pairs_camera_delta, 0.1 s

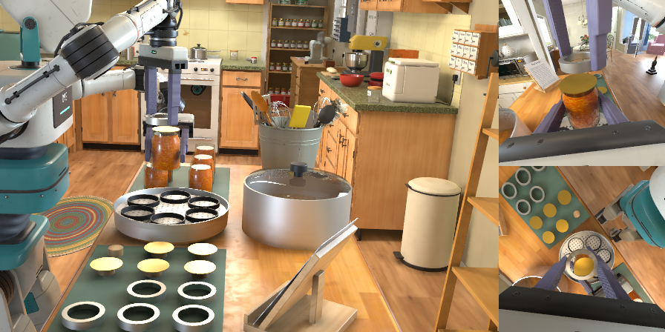R -207 -116 1415, -5 97 25, -70 -21 68, 73. L -203 -25 1444, 5 58 -81, -100 -3 -9, 72. Camera 561, 5 -96 -26

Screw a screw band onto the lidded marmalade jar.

R: position x=+5 y=-4 z=+23 rotation rx=+0.8 ry=-3.3 rz=-1.2 grip=-10 | L: position x=+0 y=-1 z=+0 grip=-10
